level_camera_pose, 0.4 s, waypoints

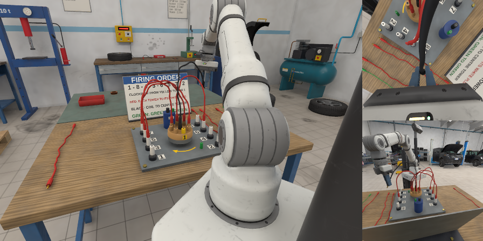R 122 226 990, -9 99 -10, -86 -3 50, 13. Base. Camera 475, 0 40 91, 100 0 0
R531557497491599490414497550013 B500500500

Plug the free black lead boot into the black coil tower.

R495565491468586459421499561000
